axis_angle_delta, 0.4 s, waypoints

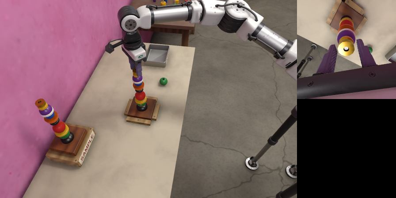R 881 -31 1024, 1 1 -100, 69 -73 0, 41. Base. Camera 665 562 1612, 18 -60 -78, -98 -20 -7

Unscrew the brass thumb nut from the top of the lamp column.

position: 0.0 -0.1 0.0; rotation: 0.03 0.03 -1.00 3.0; gripper: 0.1
base: 0.0 0.0 0.0
